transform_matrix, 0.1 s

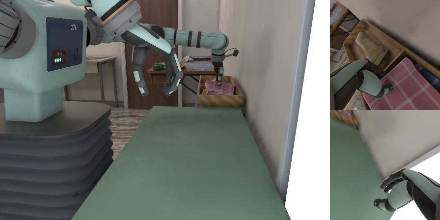R 404 -236 203, 0 0 -100, 91 41 0, 26, tips 12 20 104, 18 59 105, 3 59 105. L 561 537 63, 0 -36 -93, 0 -93 36, 4, tips 13 -32 103, 18 -48 105, 4 -49 105. Base. Camera 489 -668 297, -15 95 -29, 99 15 -1
right matrix: -0.413 0.911 -0.003 0.404 0.911 0.413 0.003 -0.236 0.004 -0.002 -1.000 0.203; gripper: 0.026; thumb: 0.012 0.020 0.104; index: 0.018 0.059 0.105; middle: 0.003 0.059 0.105
left matrix: 1.000 -0.005 -0.002 0.561 -0.005 -0.933 -0.359 0.537 0.000 0.360 -0.933 0.063; gripper: 0.004; thumb: 0.013 -0.032 0.103; index: 0.018 -0.048 0.105; middle: 0.004 -0.049 0.105
base: 0.000 0.000 0.000

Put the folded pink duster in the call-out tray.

right matrix: -0.413 0.911 -0.003 0.404 0.911 0.413 0.004 -0.236 0.005 -0.001 -1.000 0.203; thumb: 0.013 0.020 0.105
left matrix: 1.000 -0.005 -0.001 0.562 -0.005 -0.948 -0.318 0.538 0.001 0.318 -0.948 0.062; gripper: 0.016; thumb: 0.013 -0.024 0.105; index: 0.018 -0.054 0.106; middle: 0.004 -0.054 0.106
